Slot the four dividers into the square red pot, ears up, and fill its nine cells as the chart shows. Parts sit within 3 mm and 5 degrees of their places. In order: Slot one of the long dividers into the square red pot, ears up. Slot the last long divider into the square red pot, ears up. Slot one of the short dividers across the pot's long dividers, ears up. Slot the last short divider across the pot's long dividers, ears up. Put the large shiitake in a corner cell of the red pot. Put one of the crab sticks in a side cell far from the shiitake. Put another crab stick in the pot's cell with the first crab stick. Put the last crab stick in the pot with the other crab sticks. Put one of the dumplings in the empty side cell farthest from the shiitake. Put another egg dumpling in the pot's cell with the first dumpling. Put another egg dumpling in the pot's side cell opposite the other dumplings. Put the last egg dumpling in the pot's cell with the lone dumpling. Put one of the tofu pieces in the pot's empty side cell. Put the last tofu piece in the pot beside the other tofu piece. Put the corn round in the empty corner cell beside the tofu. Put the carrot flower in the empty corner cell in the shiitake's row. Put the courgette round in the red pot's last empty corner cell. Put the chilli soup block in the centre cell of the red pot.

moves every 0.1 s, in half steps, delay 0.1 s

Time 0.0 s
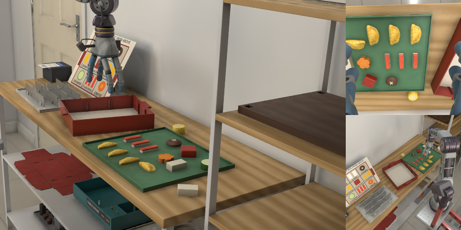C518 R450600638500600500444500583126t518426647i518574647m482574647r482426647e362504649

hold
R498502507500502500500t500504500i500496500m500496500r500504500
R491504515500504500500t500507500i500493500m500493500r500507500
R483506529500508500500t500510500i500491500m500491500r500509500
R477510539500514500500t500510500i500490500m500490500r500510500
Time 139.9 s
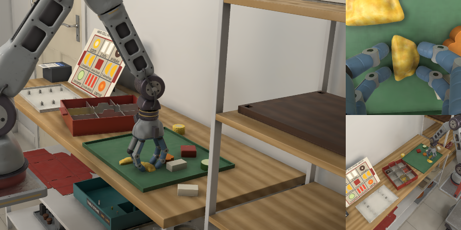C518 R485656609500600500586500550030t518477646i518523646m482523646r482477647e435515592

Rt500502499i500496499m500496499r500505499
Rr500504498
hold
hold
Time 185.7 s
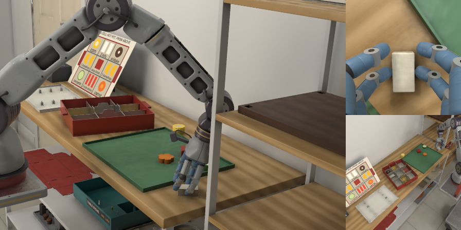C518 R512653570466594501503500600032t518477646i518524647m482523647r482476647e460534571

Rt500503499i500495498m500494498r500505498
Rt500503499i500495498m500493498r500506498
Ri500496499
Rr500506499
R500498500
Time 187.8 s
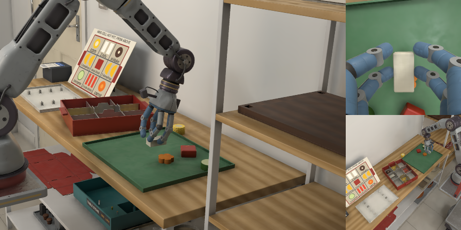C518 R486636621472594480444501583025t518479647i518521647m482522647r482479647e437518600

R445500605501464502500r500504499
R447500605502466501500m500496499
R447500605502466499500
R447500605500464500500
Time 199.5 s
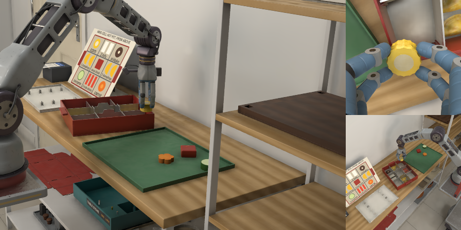C518 R475635705500600500495500600031t519477647i518525646m482524646r482477646e426531636

R409498532500538500500
R409500532500538500500
R410500534500540500500
R410498534500540500500
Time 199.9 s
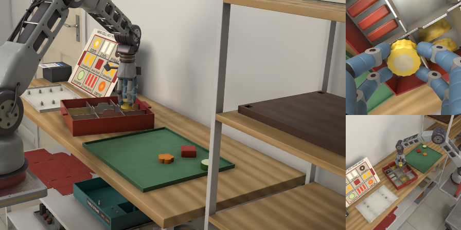C518 R457635712500600500522500597031t519477647i518525646m482524646r482477646e417528638

R410500534500538500500
R412500533501538502500
R410500534501540502500
R409500532500540500500
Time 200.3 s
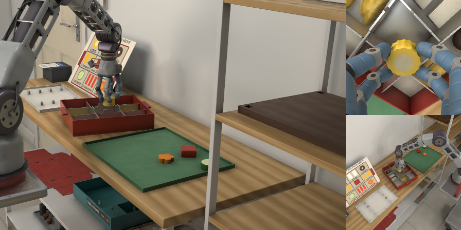C518 R441635718500600499545500589031t519477647i518525646m482524646r482477646e410527641

R410500534500540500500
R412500533500538500500
R410500534502538499500
R419500529502536499500
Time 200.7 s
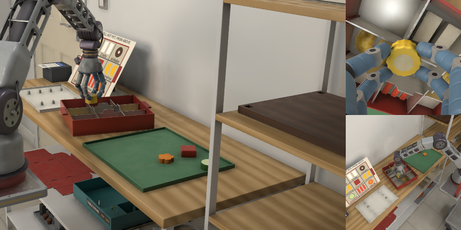C518 R423635724500600499567500574031t519477647i518525646m482524646r482477646e402528644

R436500523501528502500
R455500516501520502500
R470500512500512500500
R483498506500508500500
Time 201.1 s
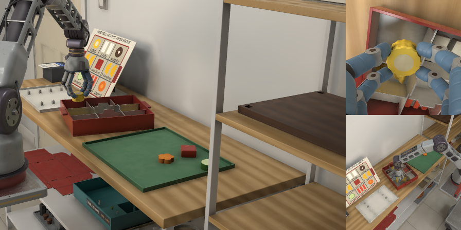C518 R410635729500600500580500560031t519477647i518525646m482524646r482477646e396528646

hold
hold
hold
R500518500
R500538500
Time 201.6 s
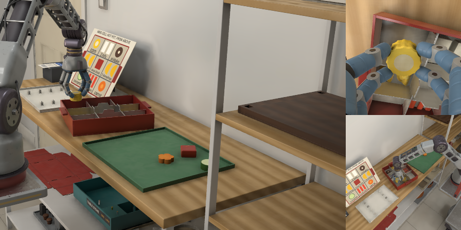C518 R409635729500600500581500558031t519477647i518525646m482524646r482477646e395529647

R499552498498500501500
R499550498
R500544500
R500530500
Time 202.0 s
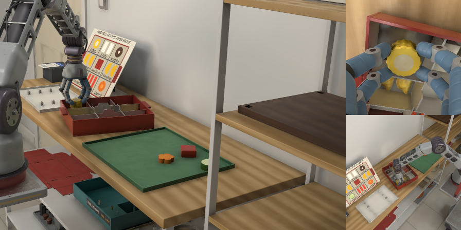C518 R409644729500600499581501558031t519477647i518525646m482524646r482477646e395532650

R500516500
hold
hold
hold
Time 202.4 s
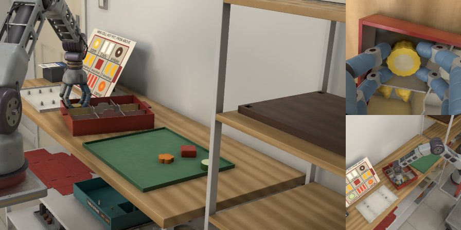C518 R409648729500600499581501558032t519477647i518525647m482524646r482477646e395534652

Rt500501500i500499500m500499500
Rt500499500i500499500m500499500
Ri500501500m500501500r500499500
Rt500499500i500501500m500501500
Rt500499500i500502500m500502500r500498500
Rt500499500i500502500m500502500r500498500
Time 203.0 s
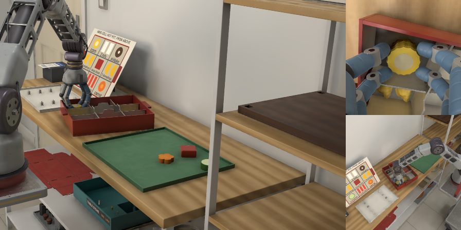C518 R409648729500600499581501558034t519476647i518526647m482525647r482476646e395534652

Rt500497500r500498500
Rt500498500i500501500
R500492500i500499500r500499500
R500474500i500499500
R500460500
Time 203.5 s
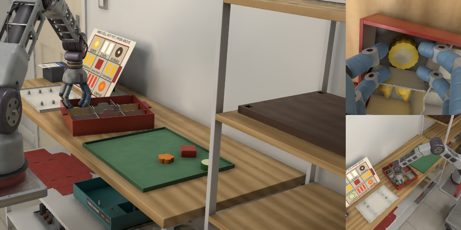C518 R409646729500600499581501558037t519473647i518527647m482527647r482474646e395533651

R500458500
R500468500
hold
hold
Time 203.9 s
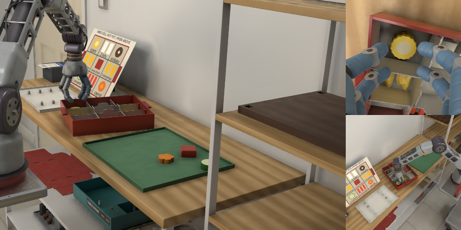C518 R409639729500600499581501558037t519473647i518526647m482527647r482474646e395530649

hold
hold
R508500492500502500500t500499500i500501500m500501500r500498500
R517500479500504500500t500495500i500505500m500505500r500495500
R535500460500506500500t500494500i500507500m500506500r500494500
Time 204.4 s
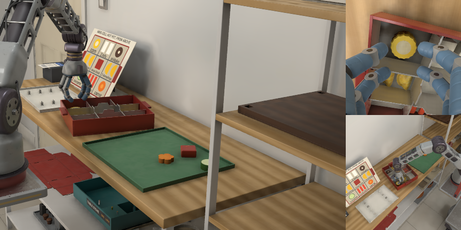C518 R410639728500600499582501558038t519473647i518527647m482527647r482473647e396529647

R549500442500508500500i500505500r500495500
R565498423500510500500
R573498413500512500500
R578500410500514500500
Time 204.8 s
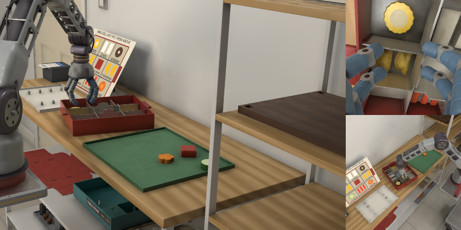C518 R420639715500600499585501553049t519467647i518532647m482532647r482467647e401523639

R577500408500514500500
R577500408500514500500
R577500408500514500500
R580500409499512498500
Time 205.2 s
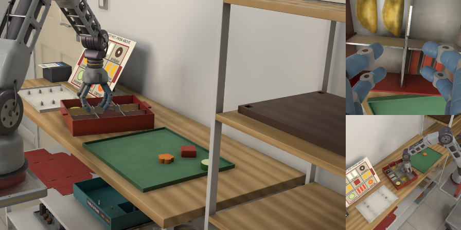C518 R436639697499600500590501544049t519467647i518532647m482533647r482467647e407517628

R578500410499512498500
R578500410500514500500
R577500408498514501500
R577498408498514499500
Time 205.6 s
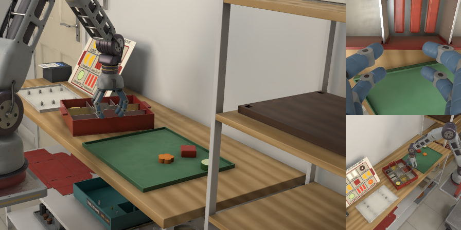C518 R452640678499600500594501535049t519467647i518533647m482533647r482467647e414514618

R577500408499512498500
R578500410500512500500
R578500410500514500500
R578500410498514499500
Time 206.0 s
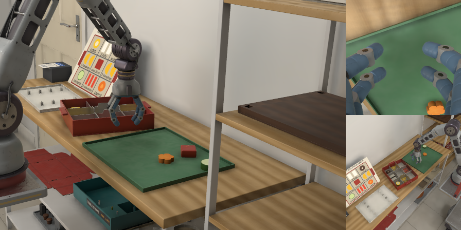C518 R466639662499600501596501528049t519467647i518533647m482533647r482467647e418512612

R577500408498514499500
R577500408499514498500
R578500410500512500500
R576500412500512500500
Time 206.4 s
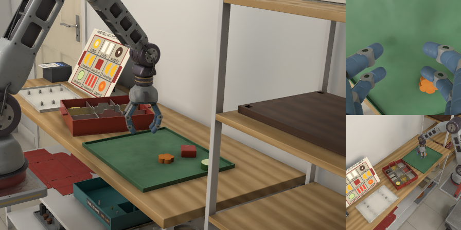C518 R483639641500600501598500517049t519467647i518533647m482533647r482467647e427513601

R570500418498512501500
R552500437499510498500
R533502460
R521500476499502498500
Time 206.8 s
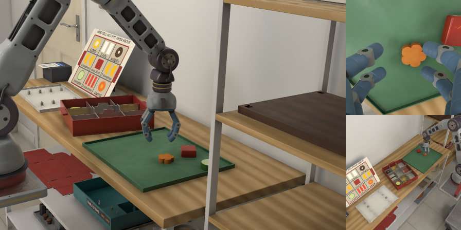C518 R496639626499600501599501510049t519467647i518533647m482533647r482467647e432514596

R514500484498502499500
R508500492
hold
hold
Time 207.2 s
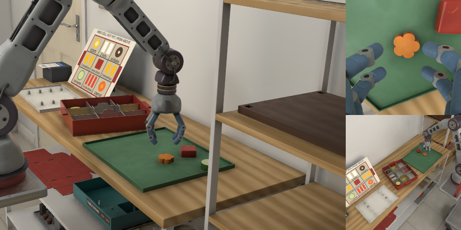C518 R499640623500600500600500509049t519467647i518533647m482533647r482467647e433514595

hold
R500516500500502500500
R502534499
R502548499500504500500
R502548499
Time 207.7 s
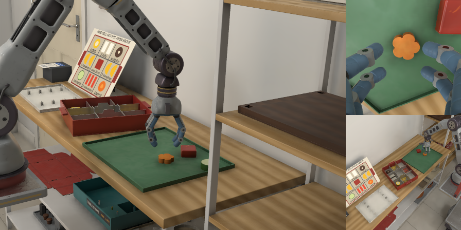C518 R499644623500600500600500508049t519467647i518533647m482533647r482467647e436517597

R502542499
R500534500
R500526500
R500524500
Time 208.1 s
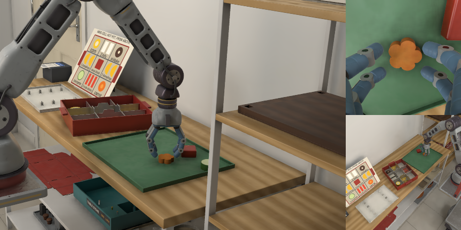C518 R499652623500600500600500507049t519467647i518533647m482533647r482467647e440520598

hold
R500506500
R500500500
hold
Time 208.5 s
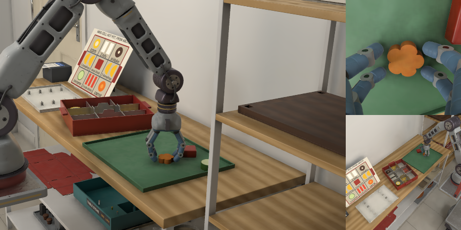C518 R499654623500600500600500507049t519467647i518533647m482533647r482467647e442521599

hold
R500500500500502500500t500504500i500496500m500496500r500503500
Rt500508500i500493500m500493500r500507500
Rt500506500i500495500m500495500r500510500
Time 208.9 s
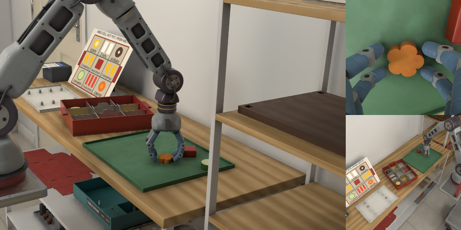C518 R499654623500600500600500506042t519471647i518529647m482529647r482470647e441521599

Rt500506500i500495500m500495500r500505500
Rt500504500i500495500m500495500r500505500
Rt500502499i500497499m500497499r500502499
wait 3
R500498500
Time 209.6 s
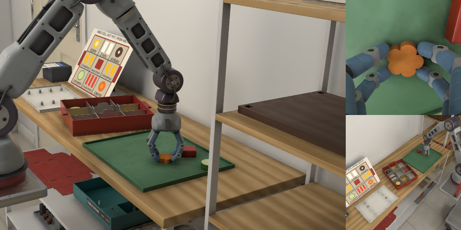C518 R499654623500600500600500506034t519475646i518526646m482526646r482475646e441521599

R500490500
R500476500
R498450501
R498430507
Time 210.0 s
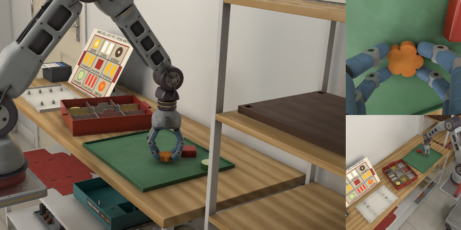C518 R499650623500600500600500506034t519475646i518526646m482526646r482475646e439518597

R490430532501496502500
R479446563501494502500
R470470590500490500500
R464488602500490500500
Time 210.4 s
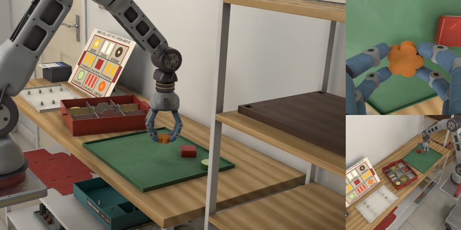C518 R495638634500600500600500510034t519475646i518526646m482526646r482475646e431514600

R464500608500488500500
R464500608500490500500
R462502609500490500500
R462500609501488502500
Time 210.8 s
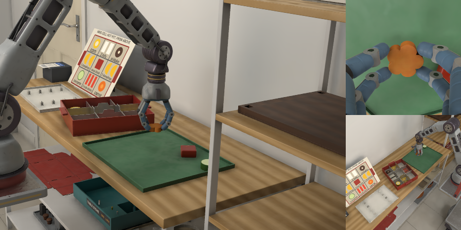C518 R488638656500600499599500517034t519475646i518526646m482526646r482475646e429517610

R462500609502488501500
R465500610502488499500
R464500608502490499500
R464500608500490500500
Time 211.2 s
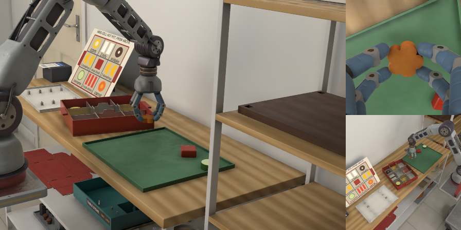C518 R480638678500600500597500525034t519475646i518526646m482526646r482475646e427522622

R464500608500490500500
R464500608500488500500
R468500593502490501500
R474500575502492501500
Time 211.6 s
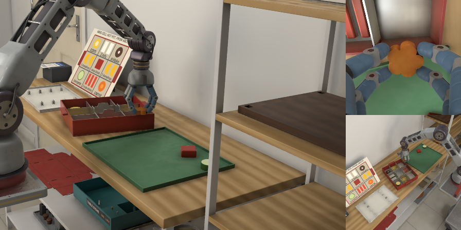C518 R473638699500600499595500532034t519475646i518526646m482526646r482475646e425528633

R484500550
R489500530500496500500
R497500511
hold
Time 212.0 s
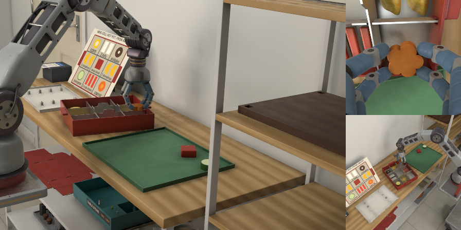C518 R471638707500600499594501535034t519475646i518526646m482526646r482475646e424531637

hold
hold
R501518502
R501534504
R501540502
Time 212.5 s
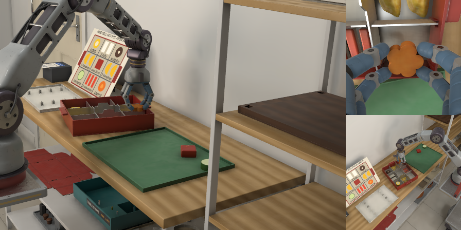C518 R471641707499600500594501535034t519475646i518526646m482526646r482475646e425533638

R500530500
hold
R500506500
hold
